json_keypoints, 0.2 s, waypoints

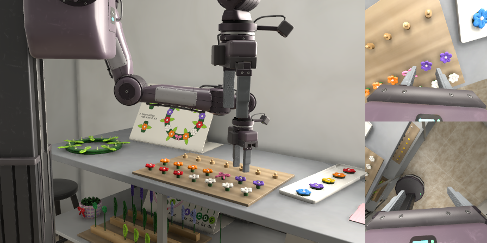R 393 -329 331, 0 0 -100, 0 -100 0, 110. L 522 129 69, 0 0 -100, 30 -95 0, 50. Base. Camera 236 -1038 434, 8 98 -18, 100 -8 1
{"right": {"points": [393.1, -329.0, 450.5, 392.9, -263.8, 330.6, 392.9, -393.8, 330.4]}, "left": {"points": [522.0, 128.3, 189.5, 532.3, 95.1, 69.4, 511.3, 162.0, 69.5]}, "base": [0.0, 0.0, 0.000]}

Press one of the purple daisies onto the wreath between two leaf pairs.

{"right": {"points": [392.9, -328.8, 450.5, 392.9, -263.8, 330.5, 392.8, -393.8, 330.5]}, "left": {"points": [522.1, 128.4, 183.8, 532.4, 95.3, 63.7, 511.3, 162.2, 63.9]}}
